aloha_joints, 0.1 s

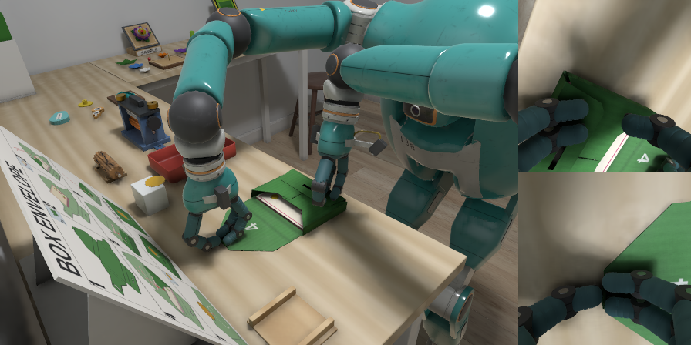R joints 121 45 -90 71 103 -82 -127, 609 -101 2, -4 -1 -100, -100 5 4, 0, tips 0 -10 130, 12 7 131, -12 7 131. L joints 126 35 -83 115 -100 90 132, 430 -30 30, 30 7 -95, 86 40 31, 26, tips 0 23 130, 12 -21 130, -12 -21 131. Torso joints 348. Base. Camera 844 329 436, -52 -68 -53, -77 64 -7
[2.194, 0.603, -1.456, 2.000, -1.746, 1.568, 2.306, 0.21, 0.000, 0.023, 0.130, 0.012, -0.021, 0.130, -0.012, -0.021, 0.131, 2.112, 0.788, -1.578, 1.232, 1.796, -1.423, -2.216, 0.00, 0.000, -0.010, 0.130, 0.012, 0.007, 0.131, -0.012, 0.007, 0.131, 0.348, 0.000, 0.000, 0.000]

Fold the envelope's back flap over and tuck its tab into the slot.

[2.186, 0.599, -1.470, 2.003, -1.769, 1.563, 2.314, 0.23, 0.000, 0.023, 0.130, 0.012, -0.027, 0.135, -0.012, -0.022, 0.131, 2.119, 0.795, -1.585, 1.253, 1.790, -1.410, -2.201, 0.00, 0.000, -0.010, 0.129, 0.012, 0.005, 0.130, -0.012, 0.005, 0.130, 0.349, 0.000, 0.000, 0.000]
